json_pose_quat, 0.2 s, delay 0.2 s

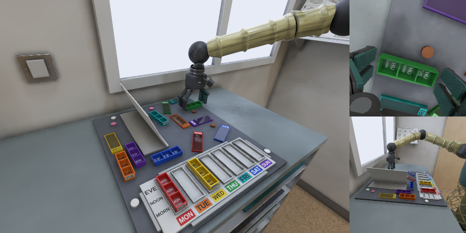R 815 -376 30, 0 1 -100, 28 96 1, 106. Base. Camera 447 229 398, 52 -67 -53, -77 -64 4
{"arm": {"position": [0.815, -0.376, 0.030], "rotation": [0.002, 0.144, 0.990, 0.004], "gripper": 0.106}, "base": [0.000, 0.000, 0.000]}

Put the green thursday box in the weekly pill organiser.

{"arm": {"position": [0.815, -0.376, 0.031], "gripper": 0.086}}
